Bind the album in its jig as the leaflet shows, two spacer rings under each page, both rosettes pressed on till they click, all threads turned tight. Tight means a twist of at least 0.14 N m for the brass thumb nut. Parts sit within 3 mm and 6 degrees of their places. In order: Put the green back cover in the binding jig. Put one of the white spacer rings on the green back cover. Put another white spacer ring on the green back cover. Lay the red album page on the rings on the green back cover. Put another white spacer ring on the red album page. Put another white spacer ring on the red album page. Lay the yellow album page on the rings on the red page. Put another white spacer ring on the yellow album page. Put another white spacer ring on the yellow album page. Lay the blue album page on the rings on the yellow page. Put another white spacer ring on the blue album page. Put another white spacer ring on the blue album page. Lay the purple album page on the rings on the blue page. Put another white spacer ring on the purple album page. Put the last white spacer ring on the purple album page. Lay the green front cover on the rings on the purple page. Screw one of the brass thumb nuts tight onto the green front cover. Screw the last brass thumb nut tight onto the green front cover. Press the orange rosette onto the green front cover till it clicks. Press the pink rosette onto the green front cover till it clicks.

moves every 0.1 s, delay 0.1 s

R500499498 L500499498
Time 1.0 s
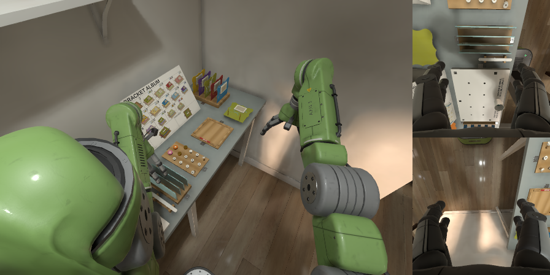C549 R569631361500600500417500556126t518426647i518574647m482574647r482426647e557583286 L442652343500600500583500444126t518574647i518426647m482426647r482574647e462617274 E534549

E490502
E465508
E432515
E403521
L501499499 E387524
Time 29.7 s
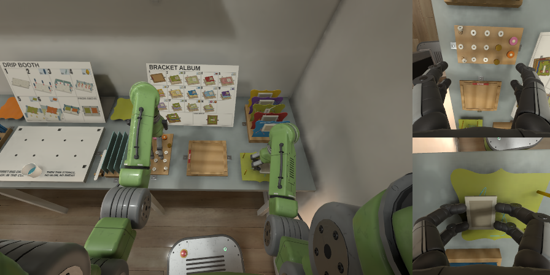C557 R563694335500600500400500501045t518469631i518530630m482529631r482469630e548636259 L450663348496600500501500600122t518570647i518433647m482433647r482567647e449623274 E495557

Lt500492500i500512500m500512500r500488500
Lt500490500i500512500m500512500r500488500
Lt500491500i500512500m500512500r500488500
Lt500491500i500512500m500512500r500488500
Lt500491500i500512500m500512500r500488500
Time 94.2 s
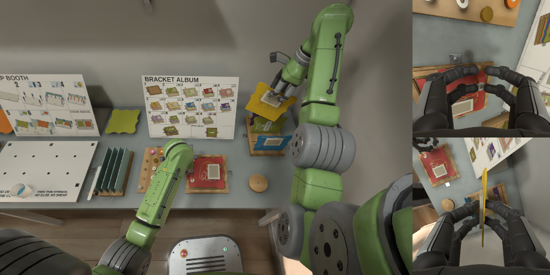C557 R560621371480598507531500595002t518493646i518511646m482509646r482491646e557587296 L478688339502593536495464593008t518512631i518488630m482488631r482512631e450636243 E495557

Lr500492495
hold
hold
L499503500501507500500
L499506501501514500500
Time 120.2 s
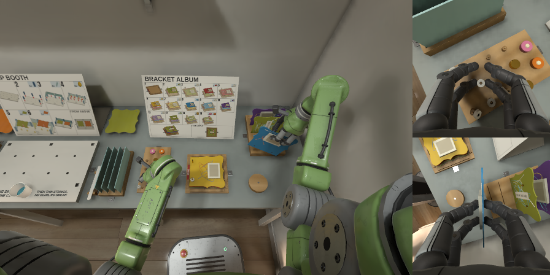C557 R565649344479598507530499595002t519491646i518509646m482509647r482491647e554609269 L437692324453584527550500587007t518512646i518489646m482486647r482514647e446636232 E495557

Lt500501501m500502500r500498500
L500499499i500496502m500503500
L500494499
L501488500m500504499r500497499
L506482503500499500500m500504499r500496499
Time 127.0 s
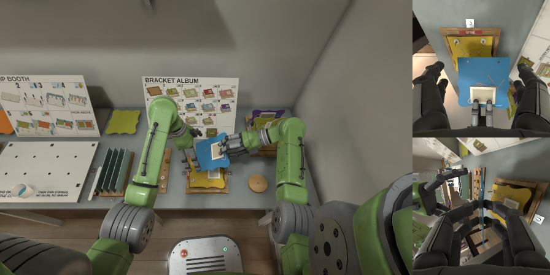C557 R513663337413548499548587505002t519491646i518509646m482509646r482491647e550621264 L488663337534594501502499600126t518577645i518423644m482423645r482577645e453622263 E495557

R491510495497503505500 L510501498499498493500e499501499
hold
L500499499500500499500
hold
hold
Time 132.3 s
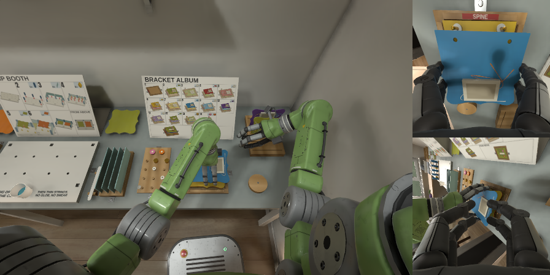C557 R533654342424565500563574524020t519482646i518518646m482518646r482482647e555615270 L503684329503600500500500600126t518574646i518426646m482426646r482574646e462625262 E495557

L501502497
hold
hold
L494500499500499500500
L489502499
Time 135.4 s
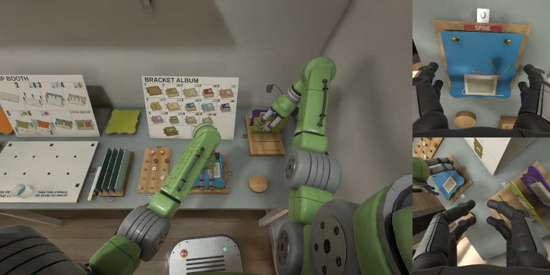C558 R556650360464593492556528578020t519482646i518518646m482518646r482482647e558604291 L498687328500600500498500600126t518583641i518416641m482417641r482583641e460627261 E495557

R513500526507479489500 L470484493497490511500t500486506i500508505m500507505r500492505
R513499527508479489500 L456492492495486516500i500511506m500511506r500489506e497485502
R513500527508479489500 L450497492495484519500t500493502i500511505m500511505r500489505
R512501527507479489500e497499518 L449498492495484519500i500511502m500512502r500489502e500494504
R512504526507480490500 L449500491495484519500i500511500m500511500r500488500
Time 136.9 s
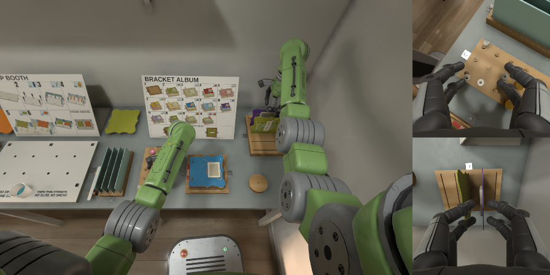C558 R570655389500600500500500600020t518482646i518518646m482518646r482481647e557603313 L448686320453584473450500586069t518548647i518463647m482463647r482538647e455622264 E495557

Lt500490500i500512500m500512500r500488500
Lt500489500i500505500m500505500r500489500
R498498499 Lt500488500i500505500m500505500r500494500
Lt500487500i500504500m500504500r500496500
Lt500498499i500503499m500503499r500496499
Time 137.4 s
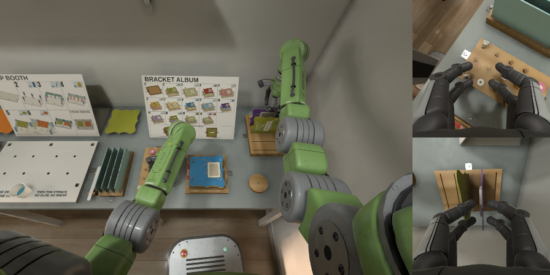C558 R570656389500600500500500600020t519482646i518518646m482518646r482481647e557603313 L448686320453584473450500587038t518531647i518477647m482477647r482522647e455622263 E495557

Lt500495498i500509497m500509497r500491497
Lt500495500i500501500m500501500r500500499
Lt500494499i500504499m500504499r500496499
Lt500492498i500509497m500509497r500492497
Lt500499500i500499501m500498501r500502501
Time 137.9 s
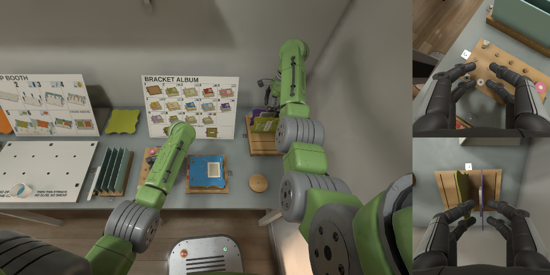C558 R569656389500600500500500600020t519482646i518518646m482518646r482481647e557603313 L448686320453584473450500587022t518521646i518483646m482483646r482517645e455622263 E495557

Li500494502m500494502r500506502
hold
hold
hold
R500507499 L499505499
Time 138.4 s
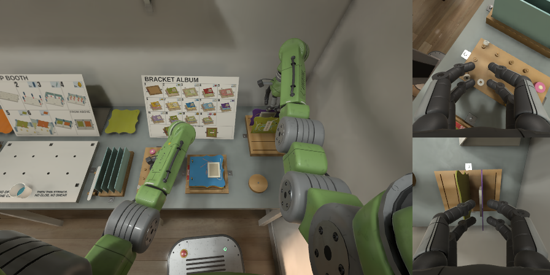C558 R570656389500600500500500600020t519482646i518518646m482518646r482481647e557603313 L448686320453584473450500587023t518520646i518480646m482480646r482519646e455622263 E495557

R500514499 L499511499t500498500i500502500m500502500r500498500
R500517498 L499513500t500496500i500504500m500505500r500495500
R499516499t500502500i500498500m500498500r500503500 L500512500i500505500
R499516499t500505500i500496500m500495500r500505500 L500507499t500496500i500505500m500505500r500495500
R499514498i500496500r500505500 Lt500496500i500505500m500504500r500496500
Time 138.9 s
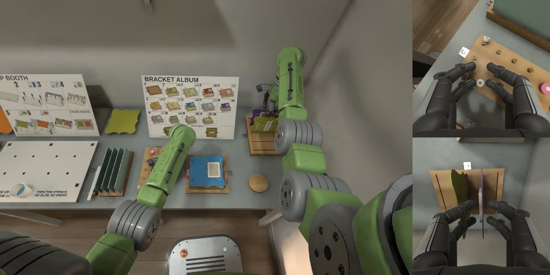C558 R570663389500600500500500600019t519483646i518518646m482518646r482482647e557605313 L448691320453584473450500586017t518516646i518483646m482484646r482516646e455624264 E495557

R499508497t500505500i500495500m500495500r500505500 Lt500498500i500503499m500504499r500496499
Rt500505500i500495500m500495500r500505500 L499500498t500496498i500507497m500509496r500492496
Rt500505500i500495500m500495500r500505500 Lt500493497i500512495m500514494r500486494
Rt499500500i500495500m500499500r500506500 L499499499t500492496i500512494m500515493r500485493
Rt500501500i500499500m500498500r500501500 L500493500i500508497
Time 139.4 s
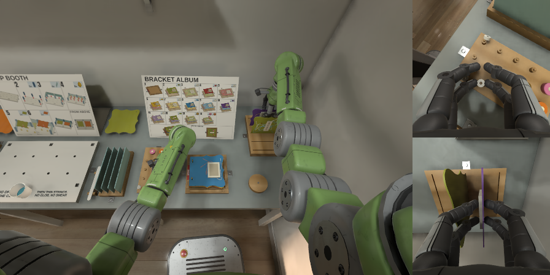C558 R570667389500600500500500600006t519490647i518512647m482512647r482489647e557607313 L448692320453584473450500587001t518510644i518493644m482487646r482513646e455625264 E495557

R500499499t500506498i500493497m500492497r500507497 L501487499t500500499i500501500m500511496r500489496
Rt500510496i500487494m500486494r500513494 L505482498500502500500t500505502i500493503m500503499r500497499
Rt500512494i500483492m500482491r500517491 L511479498500506500500
L523480498500517501500t500502501i500497501m500505498r500494498
Rm500483492r500516492 L536484497499527500500t500495498i500506497m500512495r500488495
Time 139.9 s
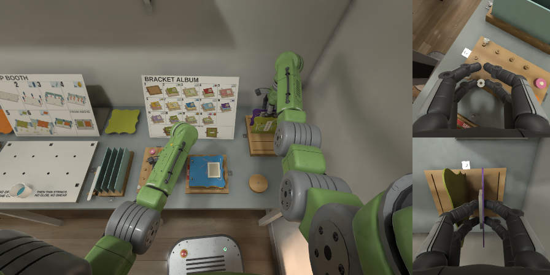C558 R570667389500600500500500600003t518491647i518510646m482510647r482491647e557607313 L450685320452584475454500589005t518512645i518491645m482486646r482514646e456622262 E495557

L543490496499534500500t500493497i500511495m500515494r500485493
L544494497500537500500i500509496m500515494
L536497497500531500500i500505498
L524498497500522500500t500503501i500496501m500505498r500495498
L512499498500512500500t500505502i500493503m500503500r500498500
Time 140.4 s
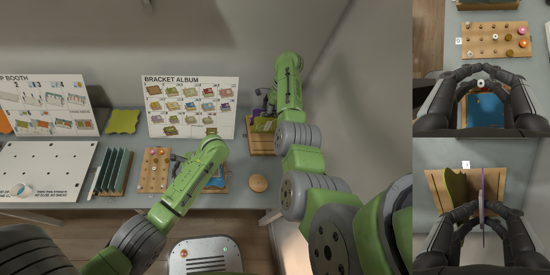C558 R570667389500600500500500600003t518491646i518510646m482510646r482491646e557607313 L471679320446584506511500599000t518508644i518496642m482487646r482513645e459625254 E495557

Lm500503499r500497499
Lt500498500i500502500m500509497r500491497
Lt500493497i500510496m500515494r500485494
L499500499t500493497i500510495m500515494r500485494
hold
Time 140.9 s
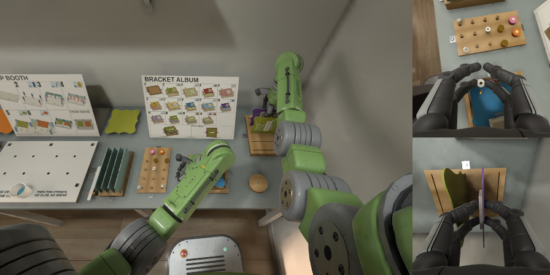C558 R570667389500600500500500600003t518491646i518510646m482510646r482491646e557607313 L475679320446584512521500598000t518509644i518494644m482487646r482513646e460626252 E495557

Lt500503501i500496501m500505498r500494498
R499498498 Lt500505502i500493503m500502499r500497499
Lm500503499
Lt500499499i500502499m500509496r500491496
Lt500493497i500510496m500515494r500485494
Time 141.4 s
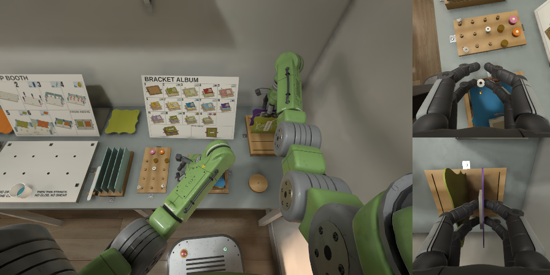C558 R570667389500600500500500600003t518491646i518510646m482510646r482491646e557607313 L474680320446584512521500598006t518512645i518490645m482486646r482513646e460626252 E495557

Lt500493497i500510495m500515494r500485494
Li500506497m500515494
L503500498t500500501i500499500m500510496r500491496
L509501497t500505502i500493503m500503499r500498499
L512502496
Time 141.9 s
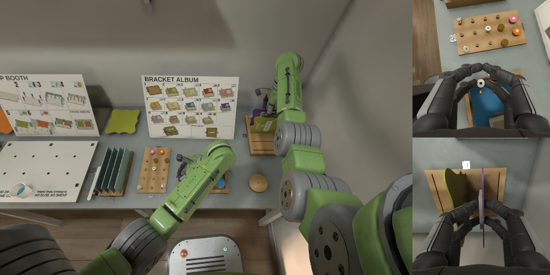C558 R570667389500600500500500600003t518491646i518510646m482510646r482491646e557607313 L476680320446584512521500598000t518509644i518494643m482487646r482513646e460626252 E495557

L511502496t500501500i500498501m500506498r500493498
L507501497t500495498i500507497m500512495r500487495
L503500498t500493497i500511495m500515494r500484494
L500501499i500508496
L499503499
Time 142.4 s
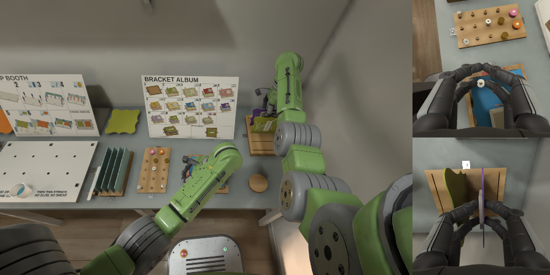C558 R570667389500600500500500600003t518491646i518510646m482510646r482491646e557607313 L480681319446584512521500598000t518508644i518496642m482487646r482513646e462625254 E495557

L499505499t500504501i500495502m500504498r500496498
L499505499t500505502i500493503m500503499r500497499
L499503499r500497499
Lt500498500i500503499m500510497r500490497
Lt500492497i500510495m500515494r500485493
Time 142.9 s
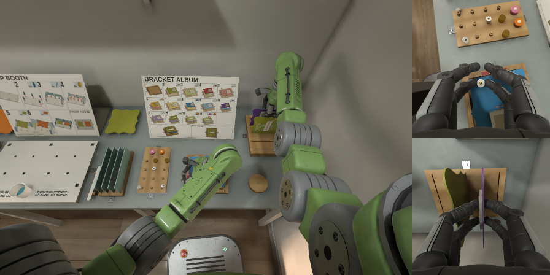C558 R570667389500600500500500600003t518491646i518510646m482510646r482491646e557607313 L480683319446584512521500598007t518513645i518490645m482486646r482514646e462626254 E495557

Li500510495m500515494
Lt500496498i500506497
Lr500486494
R499492498t501517491i499475486m499474486r499524487 L499503499t500499499i500502499m500512495r500489495
R499481498t501521489i500470482m499469482r499529483 L499509499t500506501i500494502m500503498r500498498
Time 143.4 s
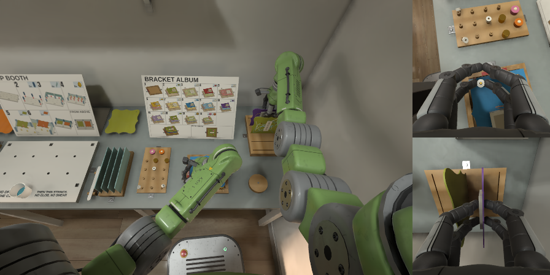C558 R570667389500600500500500600003t518491646i518510646m482510646r482491646e557607313 L480683319446584512521500598000t518508644i518495642m482487646r482512645e462626254 E495557

R499470499t500521488r499530482 L499508499t500512503i500485504m500494501r500507501e500506501
R499464499 L500503499t500513503i500483504m500491501r500509501e500505501
R499456498i500470482 Lm500490502r500509502
R499448498 Lm500491501r500508501
R499443499 Lt500501500m500493501r500507501
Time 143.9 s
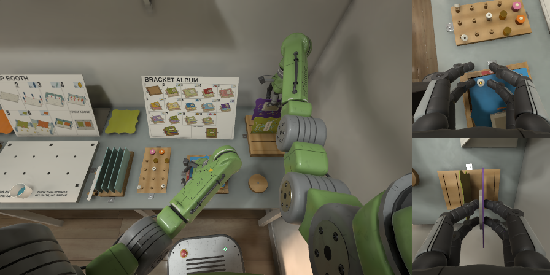C558 R570648389500600500500500600002t519492646i518510646m482509646r482492646e557601313 L480686319446584512521500598027t518522647i518479646m482480646r482520646e462628254 E495557

R499442499 Lm500494501r500506501
R497448493500503502500 L499493499m500495501r500505501
R492460485500507505500 L498482499t500499500
R486475473500512509500 L494478497500493501500i500501500m500501500r500499500
R481488462501516512500 L486484496499483504500t500493498i500510497m500512497r500488497
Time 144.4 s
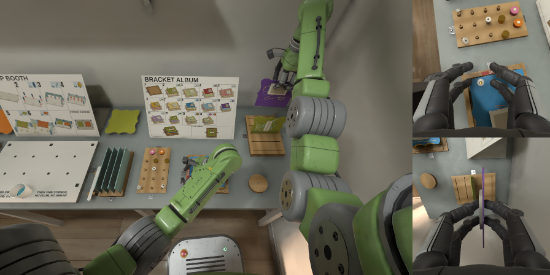C558 R567622385495600502507499600002t519492646i518510646m482509646r482492646e557584312 L480681318446584511520500598028t518522647i518478646m482474647r482526647e462627253 E495557

R482496461501517512500 L478492495498474506500t500498500i500502500m500504499r500497499
R485499469500514510500 L472496494498466507500t500497499i500504499m500505499r500495499
R490501481500509507500 L469499494498462508500t500502501i500497502m500499501r500501501
R495501492499504504500 L467500494498461509500
L466504494497463509500
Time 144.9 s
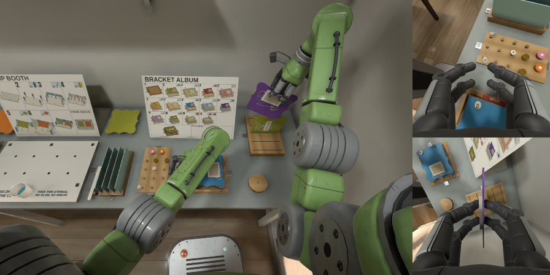C557 R560621371480598508530498595002t519492646i518510646m482509646r482492646e556585295 L466678316441576475463502593021t518519646i518482646m482480646r482520646e464615265 E495557

L466512493497467507500i500499500
L470518493497474505500
L476519494498483503500
L485514495499490502500
L493506497
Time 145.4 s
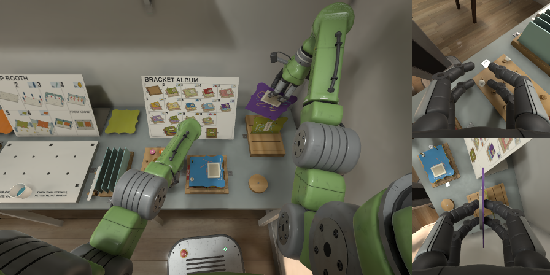C558 R560621370479598507530500595002t519492646i518510646m482509646r482492646e557584294 L451685311453568444423500564023t518520647i518480647m482480646r482520646e461610278 E495557

L499501499501500500500
hold
hold
hold
L499505498
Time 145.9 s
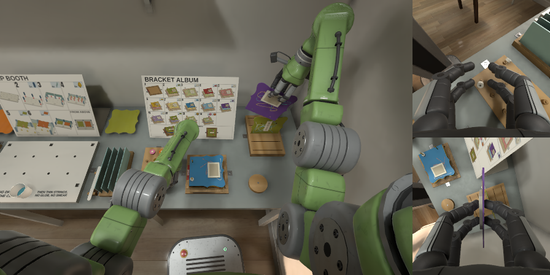C558 R560621370479598507530500595002t519492646i518510646m482509646r482492646e557584294 L451686311454568443422500563023t518520647i518480647m482480646r482520646e460611279 E495557

L499511498t500497500i500503500m500502500r500498500
L499513499t500495500i500505500m500504500r500496500
L499512499t500495500i500505500m500504500r500496500
L500507499i500504500m500505500r500496500
L500502499t500498499i500503499m500503499r500497499
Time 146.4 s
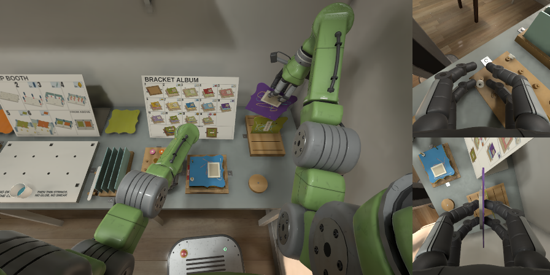C558 R560621370479598507530500595002t519492646i518510646m482509646r482492646e557584294 L450692311454568443422500563014t518515647i518485647m482483646r482517646e460615280 E495557

Lt500495498i500507498m500507498r500494498
Li500506498r500494498
hold
Li500502499
Lr500496499
L499499499
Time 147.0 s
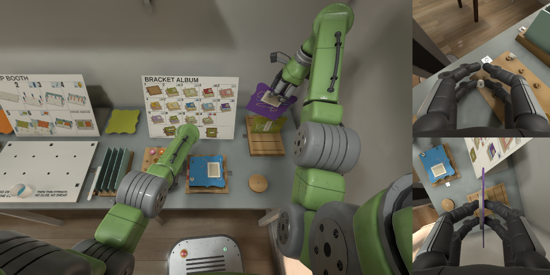C558 R560621371479598507530500595002t519492646i518510646m482509646r482492646e557584295 L451692311454568443422500563002t518510645i518492645m482486646r482514645e460615280 E495557

L499494499
L500487500501501500500e499501495
L504478504502504498500t500504502i500495502m500500501r500500501e500497492
L509473510504507495500
L513478516506513490500m500501501r500499501
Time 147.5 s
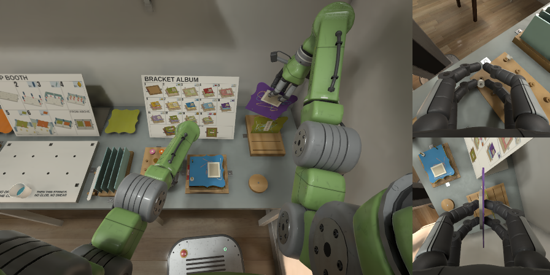C558 R560621370479598507530500595002t519492646i518510646m482509646r482492646e557584294 L452685313453571447425500566006t518512646i518490645m482486647r482515647e460613276 E495557

R499500498 L514488519507519485500i500498501e498506484
Re500500502 L514494520508522482500r500498500e496509483
L514498521509523481500
L514499522509524480500m500502499r500498499e494511485
L513500522508524480500r500498499
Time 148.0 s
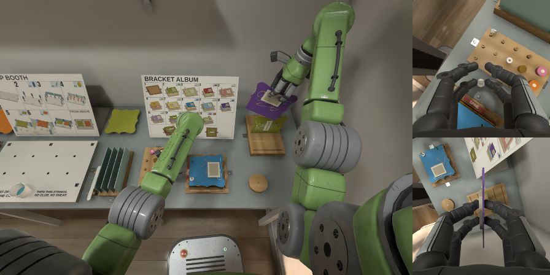C558 R560620370479598507530500595002t519492646i518510646m482509646r482492646e557583294 L460680324461588472452507587010t518513647i518487646m482485647r482514647e458616269 E495557

L513500522509524480500
L513500520509523481500m500502499r500497499
L510500516507518484500m500503499
L507500512505513488500
L503500506503507494500
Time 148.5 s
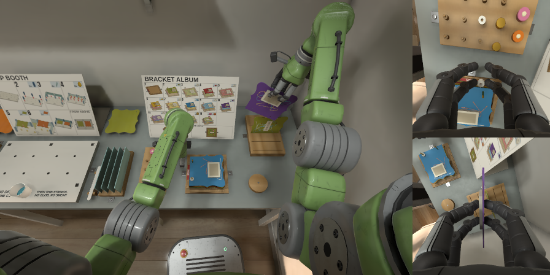C558 R560620370479598507530500595002t519492646i518510646m482509646r482492646e557584295 L468681336488599496493503600010t518513647i518487647m482486647r482514647e455622264 E495557

L500500501502502498500
L500500499m500503499
hold
Lr500497498
hold
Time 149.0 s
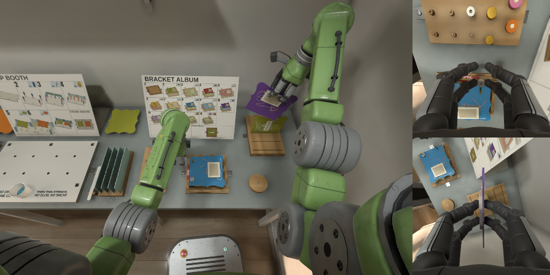C558 R560620370479598507530500595002t519492646i518510646m482509646r482492646e557584294 L469681338493600500500500600010t518513647i518487647m482486647r482514647e454623263 E495557

L504500499500500499500r500497498
L514501499499500498500
L520502499499500498500m500504498
L520502499500500497500r500496499
L515502498
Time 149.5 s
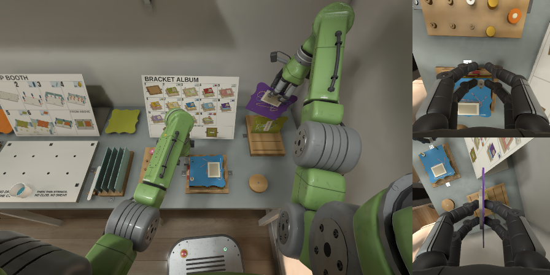C558 R560620370479598507530500595002t519492646i518510646m482509646r482492646e557584294 L474682338495600499500501600010t518513647i518487647m482486647r482514646e456623264 E495557

L507501498r500496500
L501501499
L499503499
L499504499
L499504499m500503499
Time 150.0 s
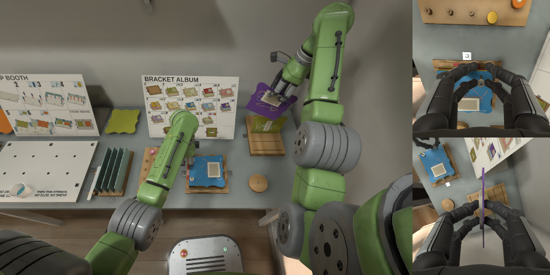C558 R560620370479598507530500595002t519492646i518510646m482509646r482492646e557584294 L478683338497600499500501600010t518513647i518487647m482486646r482514647e456623265 E495557

L499504499
Lr500495498
Lm500503500
hold
hold
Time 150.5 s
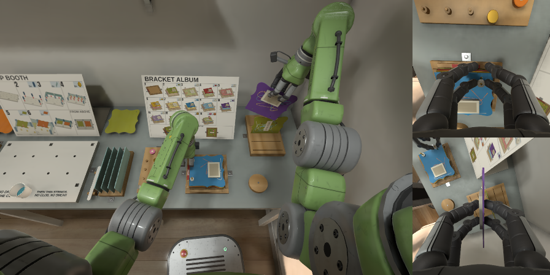C558 R560620370479598507530500595002t519492646i518510646m482509646r482492646e557584294 L478685338497600499500501600010t518513647i518487647m482486646r482514647e456623265 E495557

Lm500504499
R497500498499501501500 L500502499t500504500i500496500m500500499r500499498
R492501495497506504500e501503502 L500507499t500509500i500491500m500494499r500506498e500500502
R487503493494511508500e501504501 L499509499m500492499r500507498e500503502
R483506490492514511500e502502498 L499506499r500508500
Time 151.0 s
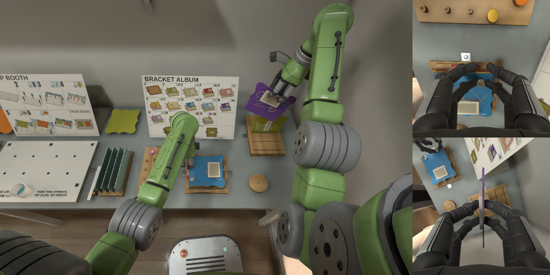C558 R558621370477597505534503594002t519492646i518510646m482509646r482492646e557584294 L478686338497600499500501600018t518518647i518483647m482484646r482515646e456623265 E495557

R480506489491516513500e502503497 Lr500505501e500500501
R479506488490517514500e502506495 Lm500498501r500502502
R479507488489517514500e501510495 Lm500498501e500499501
R479507488490517514500e501513493 Le500498501
R479508488490517513500 L499496499
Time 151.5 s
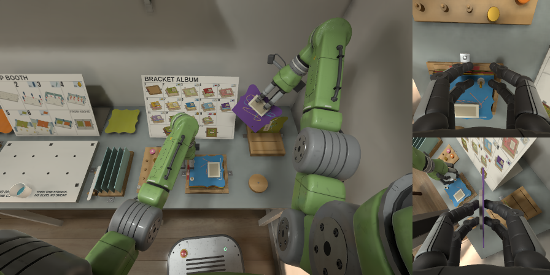C558 R547624364455589499556529578002t519492646i518510646m482509646r482492646e557587292 L478688338497600499500500600028t518522647i518478647m482478646r482522646e456624265 E495557

R478511486489517513500e499503494 L499485499r500501500e500499502
R477516483489516513500 L498472499500500498500t500504500i500496500m500496500r500504500
R476524477489514512500 L494463498500500492500t500510500i500490500m500491500r500510500
R474532472489512512500t500520489m500469481r500530481 L491458496500500485500t500514500i500486500m500486500r500514500
R473536470488512512500 L492456496500500481500t500516500i500483500m500483500r500517500
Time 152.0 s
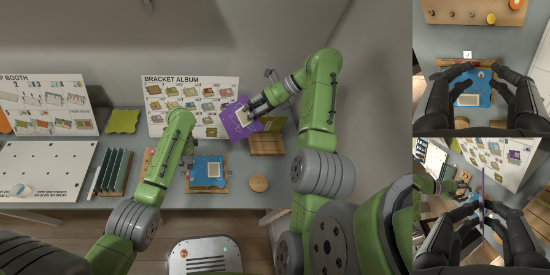C558 R535632356435576499566557550002t519492646i518510646m482509646r482492646e556595282 L477677338502600500500500600037t518527647i518474647m482474647r482526647e455621263 E495557

R472537471487512512500 L501461496500500480500t500517500i500482500m500482500r500518500
R472538472487511512500 L520476497499500481500t500517500i500482500m500482500r500518500
R473539474488511513500 L535490497499500484500t500517500i500482500m500482500r500518500
R473538479487510515500 L536497497500500487500t500517500i500482500m500482500r500518500
R473535484487509515500 L528499498500500491500t500517499i500482499m500482499r500518499
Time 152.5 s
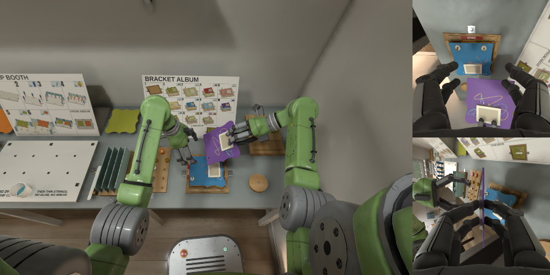C557 R520652342420559499558579520002t519492646i518510646m482509646r482492646e552608268 L485661337535594500500500600090t518554647i518447647m482447647r482553647e452616262 E495557

R478527488490507512500 L514500499t500516499i500482498m500482498r500518498
R484519492494504509500 L504500499t500515497i500482495m500483495r500518495
R491509496497502505500 Lt500510496i500486494m500487494r500514494
Lt500509495
hold
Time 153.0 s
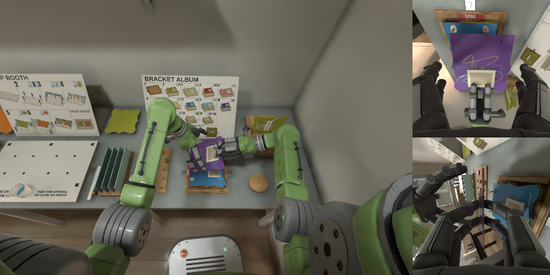C557 R509665336409542500542591500002t519492646i518510646m482509646r482492646e550615264 L493661336542591500500500600126t518579644i518419643m482420643r482581643e452617261 E495557

Lt500503498m500498499r500501499
hold
hold
hold
R500500500
hold
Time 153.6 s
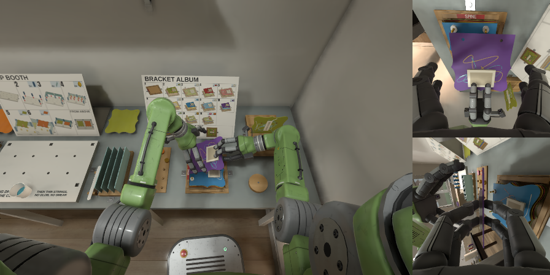C557 R509665336409542500542591500002t519492646i518510646m482509646r482492646e550615265 L492661336542591500500500600126t518584640i518416641m482416641r482584641e452617261 E495557

hold
L505509499500501499500
L509518500500501498500
R500499499 L510519500
L508515500500500499500
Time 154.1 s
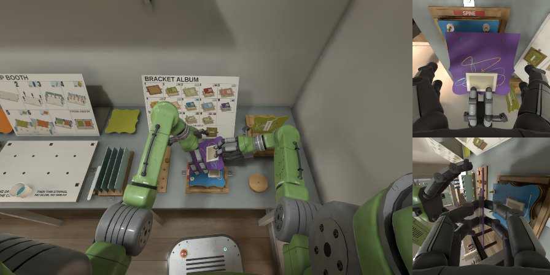C557 R509665336409542500542591500002t519492646i518510646m482509646r482492646e550615265 L495666336544590499501501600126t518584640i518415641m482416641r482584641e452619262 E495557

L506513499
L505511499
L503505499
hold
hold
